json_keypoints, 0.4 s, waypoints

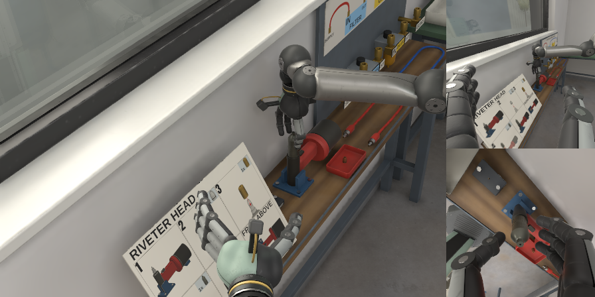R 600 -257 173, 2 -1 -100, 61 -79 2, 51, tips 0 -33 145, 23 32 147, 0 36 147, -23 30 146. L 465 335 484, 41 -91 -7, -90 -39 -21, 126, tips 0 76 145, 23 -74 147, 0 -74 147, -23 -74 147. Base. Camera 190 906 1127, 37 -69 -62, -91 -42 -8
{"right": {"points": [597.9, -255.5, 293.1, 578.3, -228.7, 172.5, 621.8, -284.5, 173.7], "thumb": [0.0, -32.8, 144.8], "index": [23.0, 31.7, 146.5], "middle": [0.0, 35.6, 146.8], "ring": [-23.0, 30.3, 146.4]}, "left": {"points": [416.1, 444.0, 491.8, 399.7, 306.4, 468.1, 530.8, 363.2, 499.0], "thumb": [0.0, 75.7, 144.9], "index": [23.0, -74.1, 146.5], "middle": [0.0, -74.1, 146.5], "ring": [-23.0, -74.1, 146.5]}, "base": [0.0, 0.0, 0.000]}

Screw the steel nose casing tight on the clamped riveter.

{"right": {"points": [574.4, -255.2, 332.7, 564.1, -227.4, 209.8, 614.0, -288.5, 217.4], "thumb": [0.0, -39.6, 144.9], "index": [23.0, 38.4, 146.5], "middle": [0.0, 39.3, 146.8], "ring": [-23.0, 38.5, 146.4]}, "left": {"points": [415.5, 443.0, 492.4, 399.2, 305.5, 468.5, 530.2, 362.3, 499.6]}, "base": [0.1, -0.1, -0.001]}
